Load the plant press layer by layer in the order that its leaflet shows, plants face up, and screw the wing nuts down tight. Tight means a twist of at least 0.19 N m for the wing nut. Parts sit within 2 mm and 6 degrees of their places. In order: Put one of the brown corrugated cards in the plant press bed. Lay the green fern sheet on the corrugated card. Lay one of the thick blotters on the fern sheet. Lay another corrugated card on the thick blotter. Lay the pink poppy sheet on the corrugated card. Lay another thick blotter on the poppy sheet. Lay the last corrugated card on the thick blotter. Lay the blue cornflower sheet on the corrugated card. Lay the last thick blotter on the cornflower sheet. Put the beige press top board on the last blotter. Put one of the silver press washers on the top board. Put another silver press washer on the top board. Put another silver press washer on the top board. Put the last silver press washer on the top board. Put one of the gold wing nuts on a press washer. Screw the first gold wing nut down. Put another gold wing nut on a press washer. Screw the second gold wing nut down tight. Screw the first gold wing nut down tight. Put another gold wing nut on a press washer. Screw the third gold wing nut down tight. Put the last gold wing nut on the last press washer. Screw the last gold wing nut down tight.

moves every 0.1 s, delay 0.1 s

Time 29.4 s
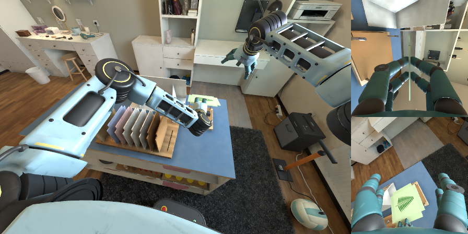C551 R571569384514579560576530443112t519434631i519566631m481566631r481434631e583539277 L530615363517538591507407537000t519506630i519494630m481494631r481506630e458551316 E517550

hold
hold
hold
hold
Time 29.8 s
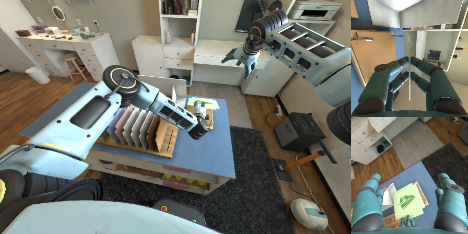C551 R571568384514579560576530443112t519434631i519566631m481566631r481434631e583539277 L530617363518538591507408537000t519506630i519494630m481494631r481506630e459553316 E517550

hold
hold
hold
L499500499501500499500
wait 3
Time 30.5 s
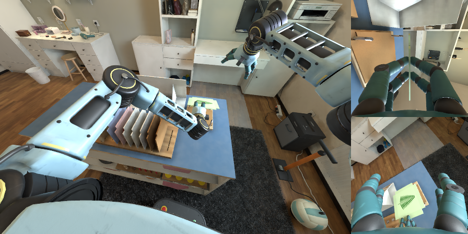C551 R571568384514579560576530443112t519434631i519566631m481566631r481434631e583539277 L530617363518537591507407537000t519506630i519494630m481494631r481506630e459553316 E517550

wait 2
L498504500500501503500t500476485i500536470m500537471r500464471
L496508500501502505500t500479488i500532475m500534476r500467476
L495513500501503506500t500481490i500530479m500531480r500470480
L495515500501503506500t500483491i500527481m500528482r500473482
L496515500t500484492i500526483m500527484r500474484
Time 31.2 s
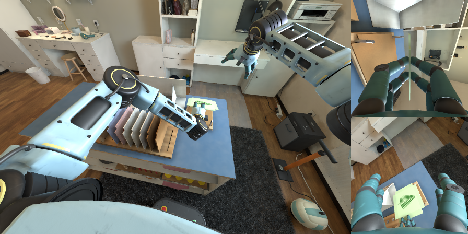C551 R571568384514579560576530443112t519434631i519566631m481566631r481434631e583539277 L529620363518538591512408536000t519506630i519494630m481494631r481507630e459554316 E517550

L498513500t500485493i500525484m500526485r500475485
L499510499t500486493i500524485m500525485r500476486
L500507499i500523485m500524486r500477486
L501505498i500522486r500477487
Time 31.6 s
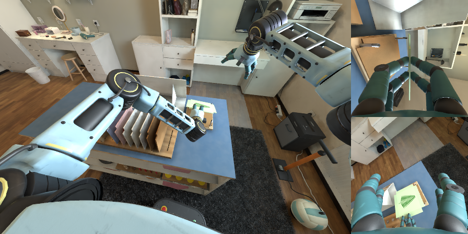C551 R571568384514579560576530443112t519434631i519566631m481566631r481434631e583539277 L529624363518538591515408536000t519507631i519494630m481494631r481507631e459556315 E517550

L503505498t500486494m500523487
L502507498r500478487
L501510499t500487494
L499513499
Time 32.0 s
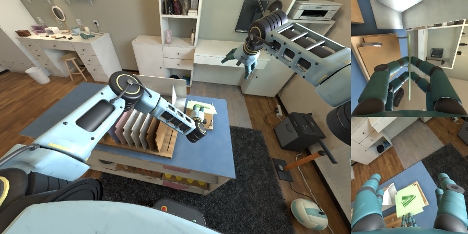C551 R571568384514579560576530443112t519434631i519566631m481566631r481434631e583539277 L530625363518538591515408536000t519507631i519494630m481494631r481507631e460557315 E517550

L499516500
L498518500e505507498
L498519500500501500500e506507498
L498520500e509504497
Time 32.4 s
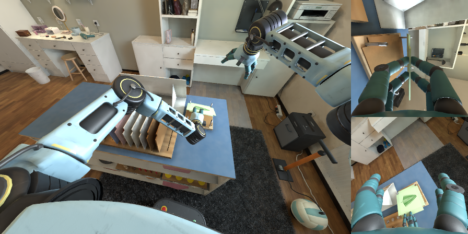C551 R571569384514579560576530443112t519434631i519566631m481566631r481434631e583539277 L529631364518538591515408536000t519507631i519494630m481494631r481507631e462561315 E517550

L498520499i500521487e509505497
L499519499e507506497
L499516498e507505497
L499512498e504504498
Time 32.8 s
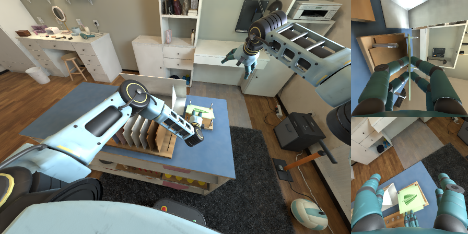C551 R571568384514579560576530443112t519434631i519566631m481566631r481434631e583539277 L529637364519538591515408536000t519507631i519493630m481494631r481507631e465563314 E517550

L499508499499499500500
L501506498499498500500
L503505498499497500500
L503507498499497497500
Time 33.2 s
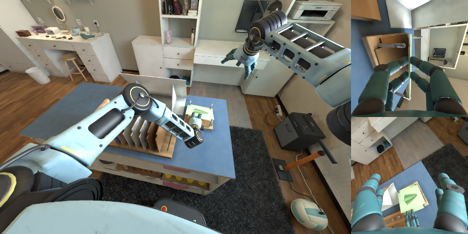C551 R571569384514579560576530443112t519434631i519566631m481566631r481434631e583539277 L529640363518539590515408536000t519506631i519493630m481494631r481507631e466565313 E517550

L501511499498496494500
L499519497497498494500e501509498
L497524497496499496500e503509497
L497525496e505508496
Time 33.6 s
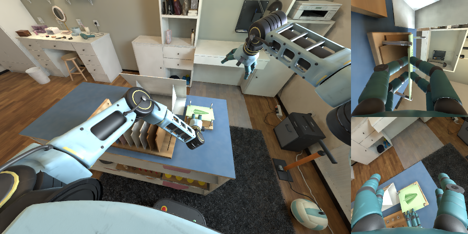C551 R571569384514579560576530443112t519434631i519566631m481566631r481434631e583539277 L530643363517540590509408539000t519506631i519493630m481494631r481507630e467568312 E517550

L498521497497500500500
Li500523486m500523487r500479488
L499507499
hold
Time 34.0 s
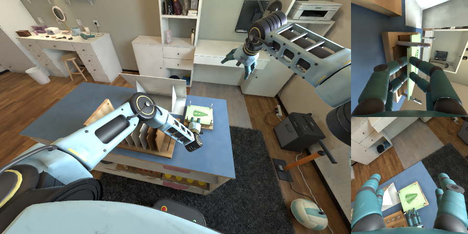C551 R571569384514579560576530443112t519434631i519566631m481566631r481434631e583539277 L529650362517542589508409541000t519506630i519492631m481493632r481506630e468571311 E517550

hold
hold
Lr500480489
hold
L499501500
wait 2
Lt500494498i500513494m500513494r500490495
Lt501500500i500501500m500501500r500501500
Lt500502500i500498500m500498500r500502500
Lt500504500i500496499m500496499r500504500
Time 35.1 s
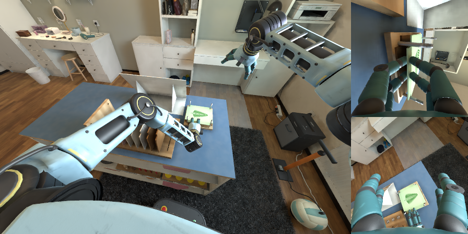C551 R571569384514579560576530443112t519434631i519566631m481566631r481434631e583539277 L529650362517542589509409541001t519507631i519490632m481491633r481508630e468571311 E517550

Lt500507500i500494499m500493499r500507500
Lt500507500m500494498
Lt500504500m500497499r500504501
hold
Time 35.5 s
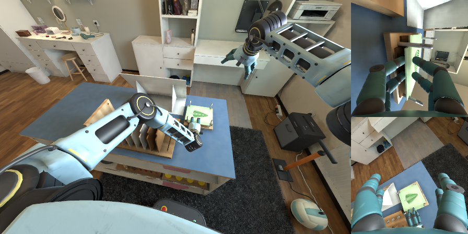C551 R571569384514579560576530443112t519434631i519566631m481566631r481434631e583539277 L529650362517542589508409542013t519514631i519485630m481486631r481514631e468571311 E517550

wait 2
L499501498i500498501
L498501494
L497499488m500499501
L495496481500501501500i500497501
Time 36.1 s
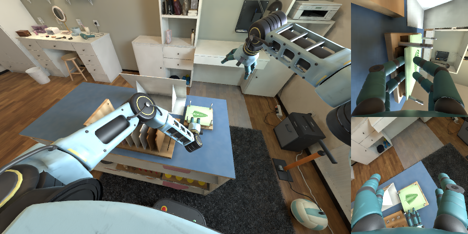C551 R571569384514579560576530443112t519434631i519566631m481566631r481434631e583539277 L528650361517542589508409542013t519514631i519485631m481485631r481514631e468571311 E517550

L491486475497503505500t500504501i500493501m500496501r500504500
L486471469494506512500i500497500m500497500e486457512
Re496502502 L480455466489510521500i500499500r500503500e480435513
L475442464485515528500t500501500e472417509
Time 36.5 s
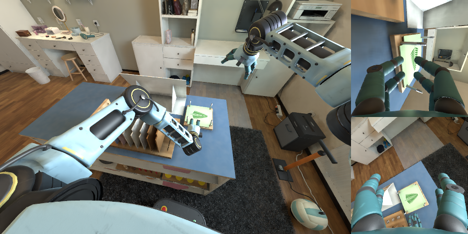C551 R571568384514579560576530443112t519434631i519566631m481566631r481434631e583539277 L524640350517551584524415547021t519518631i519481632m481482632r481518631e464560314 E517550

L472433464482520533500e464408501
L470430463480523534500
L469429464479526533500i500501500e446422486
L468431465478527531500e441434480
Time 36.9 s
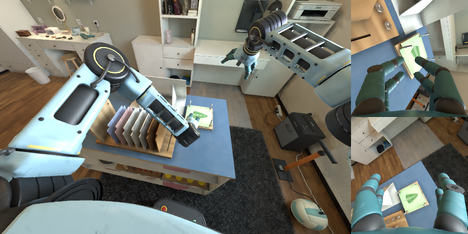C551 R571569384514579560576530443112t519434631i519566631m481566631r481434631e583539277 L515621340514571569559438552021t519518631i519482631m481482631r481518631e451533313 E517550

L464437473478529528500e436449477
L458447483478529525500e434464475
L450461498479529522500e429486479
L441475512480529519500e426510484
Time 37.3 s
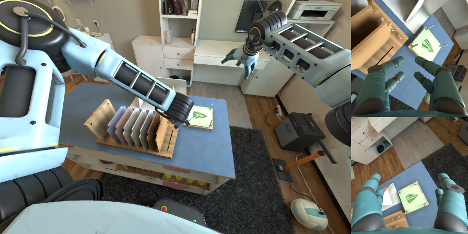C551 R571569384514579560576530443112t519434631i519566631m481566631r481434631e583539277 L503603334509588547587470539020t519518631i519482631m481482631r481518631e430520306 E517550

L433489523480529516500e426531488
L426500528479530515500e434540489
L424509528478532513500e448537488
L425514524477533512500e461534489
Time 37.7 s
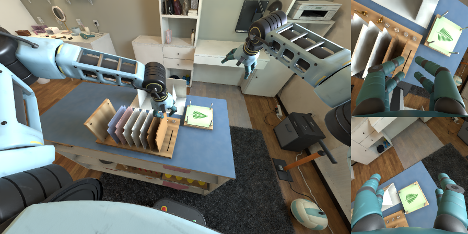C551 R571569384514579560576530443112t519434631i519566631m481566631r481434631e583539277 L478602342504598520600494507020t519518631i519482631m481482631r481518631e409530302 E517550

L435515519479531509500e475528493
L450513513483524507500
L467510508489516504500
hold
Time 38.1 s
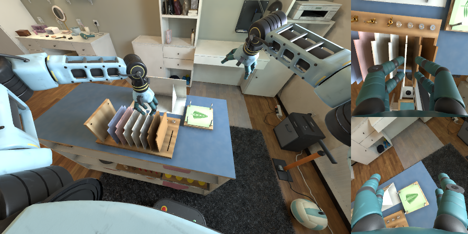C551 R571569384514579560576530443112t519434631i519566631m481566631r481434631e583539277 L462606346501600501598500482020t519518631i519482631m481482631r481518631e401538300 E517550

hold
L499501499499501501500
hold
hold
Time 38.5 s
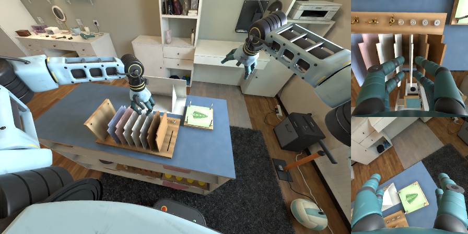C551 R571569384514579560576530443112t519434631i519566631m481566631r481434631e583539277 L461606346500600499598500480020t519518631i519482631m481482631r481518631e401539300 E517550

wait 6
L501500498
hold
hold
hold
L502506498
L503512497501500500500t500494500i500506500m500506500r500495500
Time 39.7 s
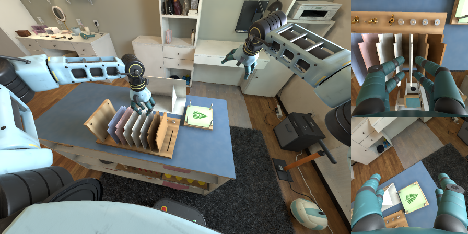C551 R571569384514579560576530443112t519434631i519566631m481566631r481434631e583539277 L461606346500600499598500480020t519518631i519482631m481482631r481518631e401539300 E517550

L504522497
L504528497t500494500i500506500m500506500r500495500
L503527497t500494500i500506500m500506500r500495500
L501521498t500494500i500506500m500506500r500495500
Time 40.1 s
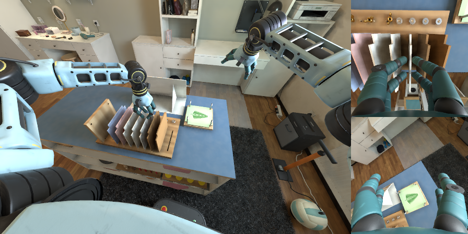C551 R571569384514579560576530443112t519434631i519566631m481566631r481434631e583539277 L462615346500600500598500480004t519510631i519490632m481489632r481512631e402541301 E517550

L500512498t500494500i500506500m500506500r500495500
L500506498t500499500i500501500m500506500r500495500
Lm500501499r500495500
L500503499500501500500t500486493i500520490m500519490r500483491
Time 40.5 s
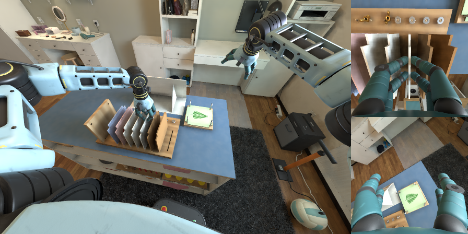C551 R571569384514579560576530443112t519434631i519566631m481566631r481434631e583539277 L462616346500600500598500480001t519508632i519491632m481491632r481508632e402542302 E517550

L500503499t500475485i500535476m500534476r500468478
Lt500468477i500544461m500543462r500459463
Lr500460464
L500499499t500470479
L501493499
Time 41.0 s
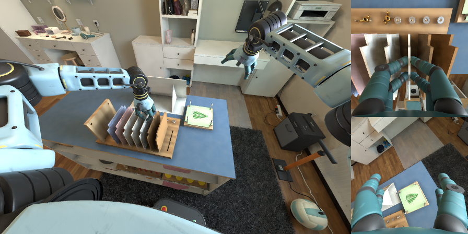C551 R571569384514579560576530443112t519434631i519566631m481566631r481434631e583539277 L462617346500600500598500479000t519506630i519493631m481493631r481506631e402542302 E517550

L501482499500499500500
L500468499501499500500
L500453501502497499500
L499439503504494499500e495481490
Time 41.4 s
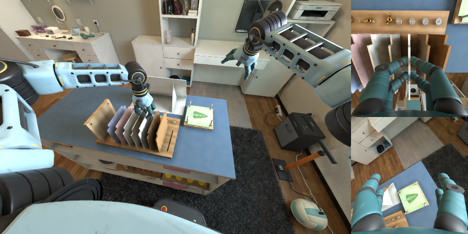C551 R571569384514579560576530443112t519434631i519566631m481566631r481434631e583539277 L462606346500600502598500481000t519506630i519493631m481493631r481506631e401540300 E517550

L498429506506491498500e497477489
L498422509509488498500
L497419510510486497500
L497416511510486497500
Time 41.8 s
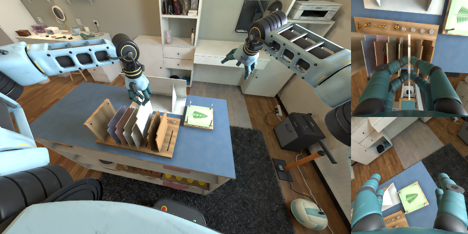C551 R571569384514579560576530443112t519434631i519566631m481566631r481434631e583539277 L461584349502599510600499492000t519506630i519493631m481493631r481506631e399533296 E517550

L500420511510485496500
L506426510511483495500e511473495
L518442509514480493500
L534460507517476491500
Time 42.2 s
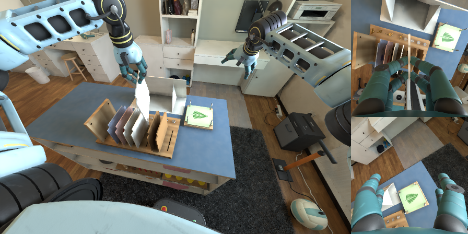C551 R571569384514579560576530443112t519434631i519566631m481566631r481434631e583539277 L462560353505597522599493510000t519506630i519493631m481493631r481506631e401526294 E517550

L550481506520472487500
L564499505522470483500
L573511504523469479500
L578517504523469476500e539482514
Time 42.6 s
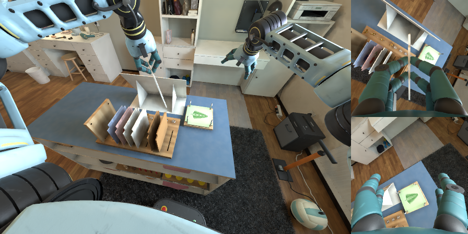C551 R571569384514579560576530443112t519434631i519566631m481566631r481434631e583539277 L480556357508588546589473537000t519506630i519493631m481493631r481506630e408521296 E517550

L579519503523470473500
L579519503523472470500
L579520502523474468500
L577522503522477467500t499471480
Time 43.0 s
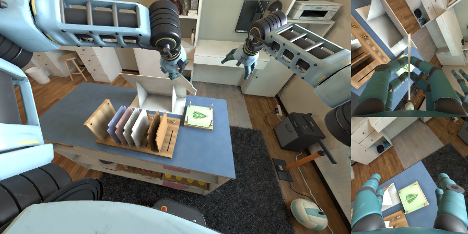C551 R571569384514579560576530443112t519434631i519566631m481566631r481434631e583539277 L508563360512567573556435551000t519506630i519493631m481493631r481506630e424516302 E517550

L571528502520480468500
L561537502518485470500e563517517
L546550502515489475500e554526516
L529563501511493481500e543533516
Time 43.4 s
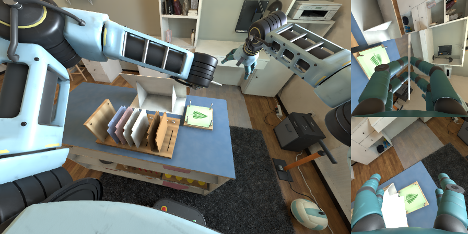C551 R571569384514579560576530443112t519434631i519566631m481566631r481434631e583539277 L525572361515550586526415545000t518506630i519493631m481493631r481506630e445520308 E517550

L516575501507496487500e534541516
L507582501505497491500e528547516
L503585501504498493500e527550513
L501584501504498494500e525552510
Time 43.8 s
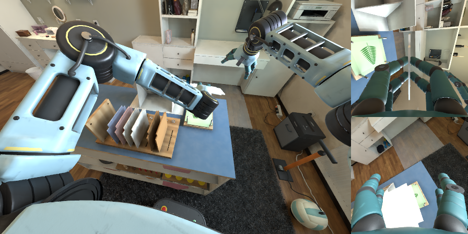C551 R571569384514579560576530443112t519434631i519566631m481566631r481434631e583539277 L530595362516542590513409540000t518506630i519493631m481493631r481506630e456534313 E517550

L500574500503499495500
L500558499502499496500
L499538499502500497500
L498521499
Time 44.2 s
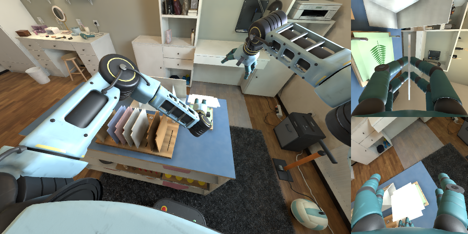C551 R571569384514579560576530443112t519434631i519566631m481566631r481434631e583539277 L530615363517538591507408537000t518506630i519493631m481493631r481506630e461547315 E517550

hold
L499503499500500500500
hold
hold
hold
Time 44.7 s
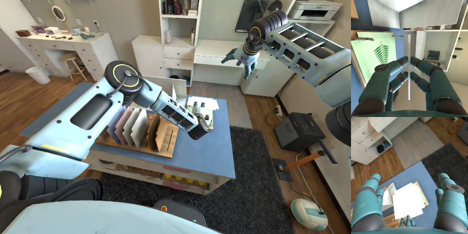C551 R571569384514579560576530443112t519434631i519566631m481566631r481434631e583539277 L530618363517538591507407537000t518506630i519493631m481493631r481506630e462549315 E517550

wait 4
L499501499i500543460
hold
L498501499t500472481
hold
hold
hold
L498504499500501503500t500473483i500541465m500540466r500462468
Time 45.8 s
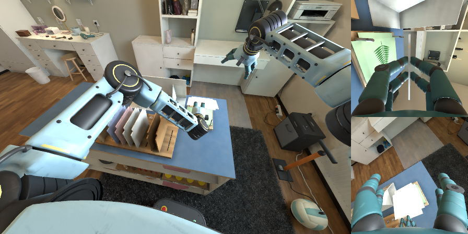C551 R571569384514579560576530443112t519434631i519566631m481566631r481434631e583539277 L530618363517538591507407537000t519506630i519493631m481493631r481506630e461549315 E517550

L497507499500502505500t500477487i500537472m500536473r500467474
L496511499499502506500t500480489i500534476m500533477r500470478
L497513499499502505500t500482491i500531479m500530480r500472481
L498513499t500483492i500529481m500528482r500474483
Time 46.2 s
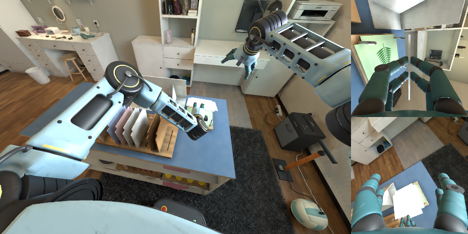C551 R571569384514579560576530443112t519434631i519566631m481566631r481434631e583539277 L529620363517539590513408538000t519506631i519493631m481493631r481507631e462550315 E517550

L499512498t500484492i500528482m500527483r500476484
L499509498t500485492i500527483m500526484r500477485
L499507499t500485493i500526484m500525485r500477486
L501504499m500524486
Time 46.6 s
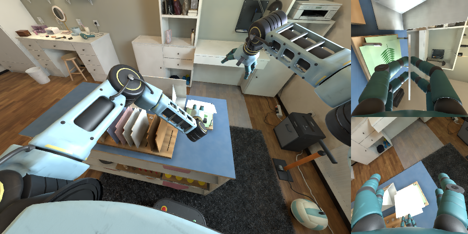C551 R571569384514579560576530443112t519434631i519566631m481566631r481434631e583539277 L529624363517540590514409538000t519507631i519493631m481493631r481507630e462552315 E517550

L503504499t500486493i500525485r500478487
L502506498
L501510499m500523486e504504499
L499514499t500486494m499523487e504506499
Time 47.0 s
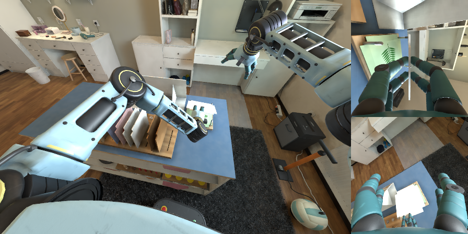C551 R571569384514579560576530443112t519434631i519566631m481566631r481434631e583539277 L529626363517540590514409538000t519507631i519493631m481493631r481507631e463553314 E517550

L498516500e506506499
L498518500500501500500i499524486r499479488e503510499
L498519499e502509499
L498520500
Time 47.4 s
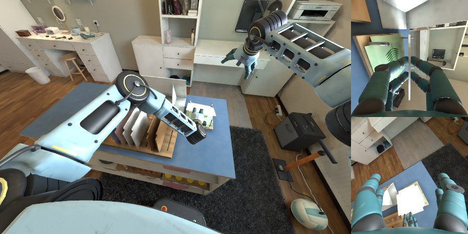C551 R571569384514579560576530443112t519434631i519566631m481566631r481434631e583539277 L529631363517540590514409538000t519507631i519493631m481493631r481507631e465557314 E517550

L498520499
L498519499
L499516498
L499512498
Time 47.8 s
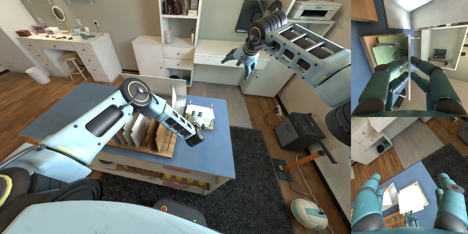C551 R571569384514579560576530443112t519434631i519566631m481566631r481434631e583539277 L529637363517540590514409538000t519507631i519493631m481493631r481507631e466561313 E517550

L500509498
L501506498499498501500
L502505498499497500500
L502507498499496497500
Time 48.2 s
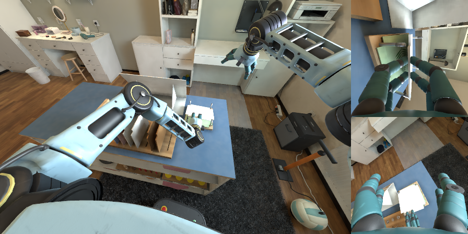C551 R571569384514579560576530443112t519434631i519566631m481566631r481434631e583539277 L529639363516540590514409539000t519506631i519492632m481493631r481507631e467563313 E517550

L501512498498497493500
L499518498
L498523497498500496500
L497523496
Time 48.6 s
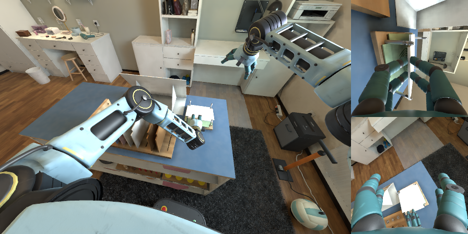C551 R571569384514579560576530443112t519434631i519566631m481566631r481434631e583539277 L529645362516541590508409540000t519506631i519492632m481492631r481507630e467567312 E517550

L498520497
L499513498499500500500
hold
hold
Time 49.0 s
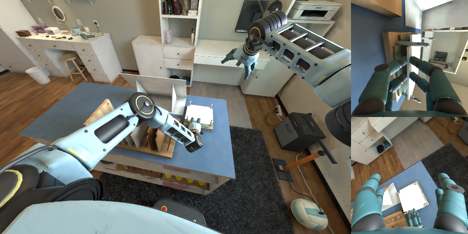C551 R571569384514579560576530443112t519434631i519566631m481566631r481434631e583539277 L529649361516541590508409541000t519506631i519492632m481492632r481506630e468571311 E517550

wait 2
Lt500494497i500514493m500513494r500490495
Lt500500499i500501500m500501500r500501500
Lt500502500i500498500m500498500r500502500
Lt500504500i500496499m500496499r500504500
Lt500508500i500493499m500493499r500508500
Lt500508500i500494499m500494499r500508501
